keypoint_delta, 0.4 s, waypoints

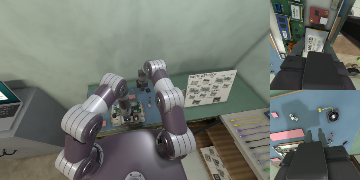R 59 769 548, 0 100 0, 99 0 16, 25. L -61 814 295, 0 100 0, 15 0 -99, 69. Base. Camera 850, 0 81 58, 100 0 0

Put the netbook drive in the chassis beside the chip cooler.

R499500499501499502501499501 L501501500501500485497500515 B500500500
